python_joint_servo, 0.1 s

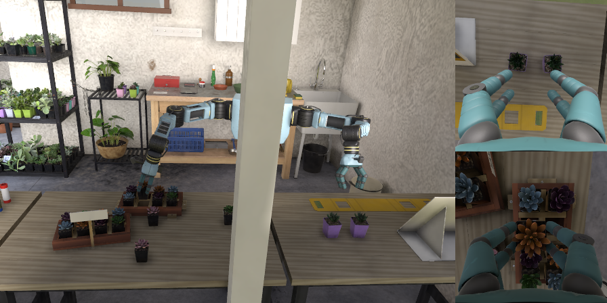R joints 92 48 -100 56 -102 83 -3, 595 -470 121, 7 -29 -95, -97 -23 0, 42, tips 19 -29 131, 19 29 131, -19 29 131, -19 -29 131. L joints 91 76 -81 100 -102 82 -51, 533 417 212, 36 9 -93, 26 -97 1, 57, tips 19 37 131, 19 -37 131, -19 -37 131, -19 37 131. Torso joints 670. Base. Camera 1893 62 886, -91 -12 -39, -15 99 5
right.servo_j([1.612, 0.834, -1.744, 0.984, -1.775, 1.446, -0.054])
right.gripper.move(0.042)
right.move_thumb(0.019, -0.029, 0.131)
right.move_index(0.019, 0.029, 0.131)
right.move_middle(-0.019, 0.029, 0.131)
right.move_ring(-0.019, -0.029, 0.131)
left.servo_j([1.590, 1.321, -1.413, 1.742, -1.774, 1.437, -0.887])
left.gripper.move(0.057)
left.move_thumb(0.019, 0.037, 0.131)
left.move_index(0.019, -0.037, 0.131)
left.move_middle(-0.019, -0.037, 0.131)
left.move_ring(-0.019, 0.037, 0.131)
torso.move(0.670)
base.move(0.000, 0.000, 0.000)

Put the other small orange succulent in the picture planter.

right.servo_j([1.594, 0.822, -1.746, 0.962, -1.776, 1.427, -0.058])
right.gripper.move(0.027)
right.move_thumb(0.019, -0.019, 0.128)
right.move_index(0.019, 0.014, 0.127)
right.move_middle(-0.019, 0.015, 0.127)
right.move_ring(-0.019, -0.015, 0.127)
left.gripper.move(0.058)
left.move_thumb(0.019, 0.038, 0.131)
left.move_middle(-0.019, -0.038, 0.131)
